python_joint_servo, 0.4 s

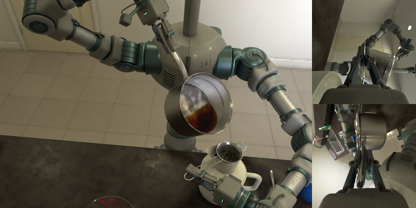R joints 152 45 -76 118 -46 78 125, 246 -55 451, 37 52 -77, -44 -63 -64, 13. L joints 81 33 -77 74 -12 81 4, 485 27 208, -51 -86 0, 1 0 100, 1. Torso joints 338. Base. Camera 930 -24 905, -70 -8 -71, -11 99 0
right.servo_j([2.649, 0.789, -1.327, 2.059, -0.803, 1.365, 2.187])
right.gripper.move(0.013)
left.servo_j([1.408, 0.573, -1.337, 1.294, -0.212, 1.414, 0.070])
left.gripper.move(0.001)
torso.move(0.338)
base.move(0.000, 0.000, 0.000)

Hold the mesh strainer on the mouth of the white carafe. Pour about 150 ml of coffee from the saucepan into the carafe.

right.servo_j([2.642, 0.817, -1.315, 2.089, -0.817, 1.341, 2.198])
right.gripper.move(0.000)
left.servo_j([1.402, 0.572, -1.334, 1.293, -0.212, 1.413, 0.058])
left.gripper.move(0.000)
